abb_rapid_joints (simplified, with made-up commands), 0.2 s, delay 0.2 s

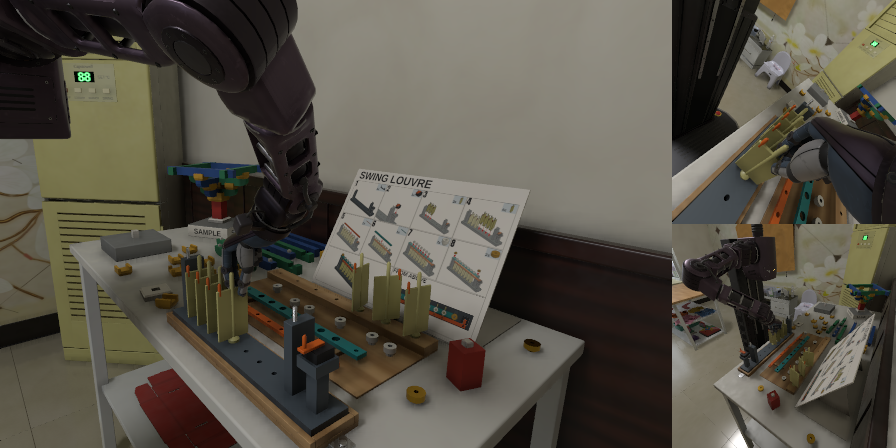R joints 68 76 -109 114 114 -41 -83, 292 -224 895, -3 3 -100, -11 99 3, 0, tips 14 35 105, 20 48 105, 6 46 105, -8 36 47, -18 35 43. Torso joints 761. Base. Camera -4 -762 1143, 66 71 -23, 74 -67 2
MoveAbsJ [68.0,76.4,-109.5,114.3,113.7,-40.8,-83.0], v10, fine, tool0;
g_MoveTo 0.0;
Set_thumb [13.5,35.0,104.9];
Set_index [20.5,47.7,105.3];
Set_middle [5.9,45.9,105.3];
Set_ring [-8.1,35.6,47.2];
Set_little [-18.3,35.2,43.0];
Set_torso [761.0];
Set_base [0.0,0.0,0.0];

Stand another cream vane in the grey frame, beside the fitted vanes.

MoveAbsJ [67.5,76.1,-109.5,113.7,114.1,-40.6,-83.7], v20, fine, tool0;
Set_thumb [13.3,36.5,104.4];
Set_index [20.5,47.2,105.3];
Set_middle [5.8,45.4,105.0];
Set_ring [-8.3,34.9,46.8];
Set_little [-18.0,35.2,43.1];
Set_base [0.0,0.1,0.0];
